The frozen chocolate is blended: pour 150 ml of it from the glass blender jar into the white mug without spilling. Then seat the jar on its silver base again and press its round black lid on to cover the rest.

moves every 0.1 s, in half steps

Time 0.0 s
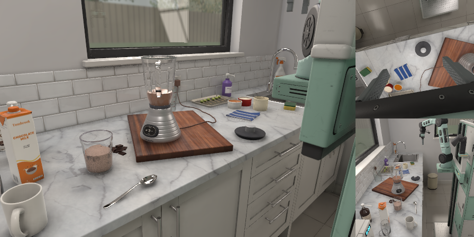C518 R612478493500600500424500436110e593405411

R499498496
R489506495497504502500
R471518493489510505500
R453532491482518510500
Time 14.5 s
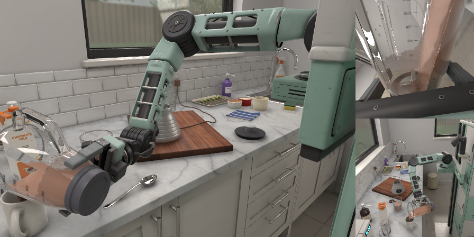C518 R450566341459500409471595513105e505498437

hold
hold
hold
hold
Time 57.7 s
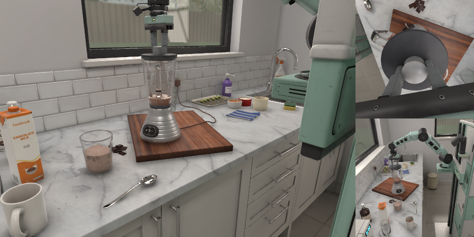C518 R483515487500600500429500570044e528429420

hold
R502506496
R502516496
R502524496e489508498
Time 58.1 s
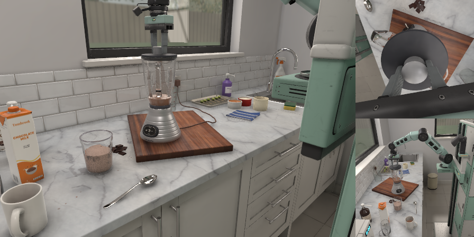C518 R483515487500600500429500570044e528429420

R502532496
R502538496
R502544496
hold
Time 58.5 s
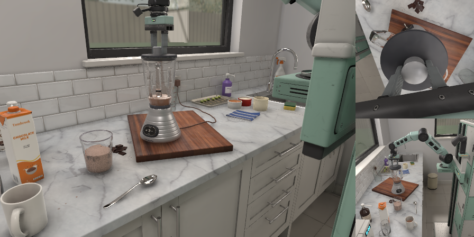C518 R483515488499600501429499570045e528429420

hold
R502522496
R502504496499502498521
R502500496
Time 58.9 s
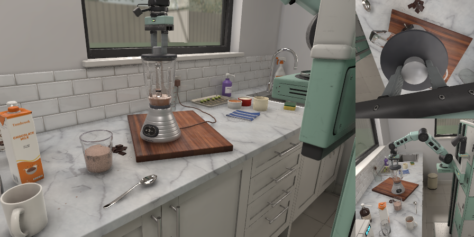C518 R483515488499600501429499570045e528429420

hold
hold
hold
hold
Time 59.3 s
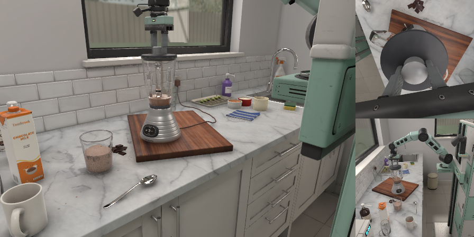C518 R483515488499600501429499571045e528429419

hold
hold
R502500496
hold
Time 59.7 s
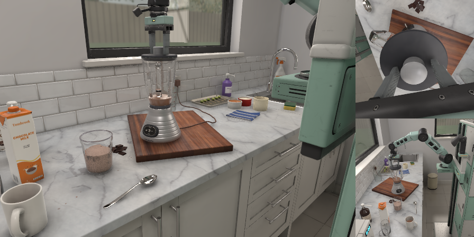C518 R483515488500600500429500571065e528429420

R501494497500500500513
R501470497
R502442496500500500511
R516424484
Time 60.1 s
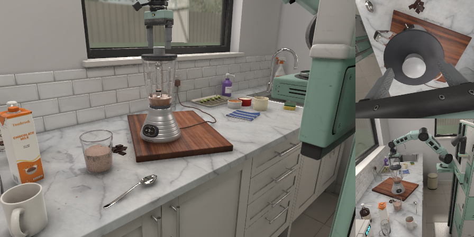C518 R483509487500600500429500571089e529428419

R530424470500500500507
R546432454
R553444447500500500504
R550458453
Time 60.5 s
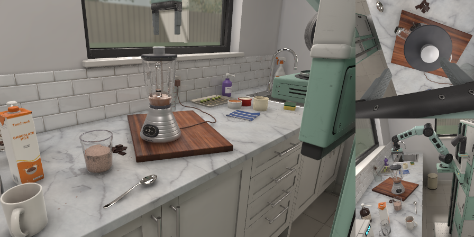C518 R491497479500600500429500571100e538419412

R542466462
R525480476
R511490488
hold
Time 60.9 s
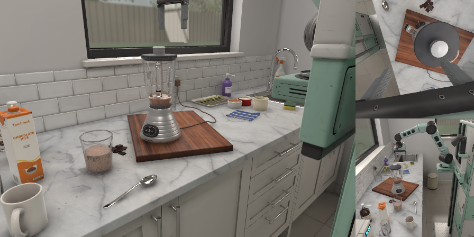C518 R496493475500600500429500571100e544414408

hold
hold
hold
R498498497
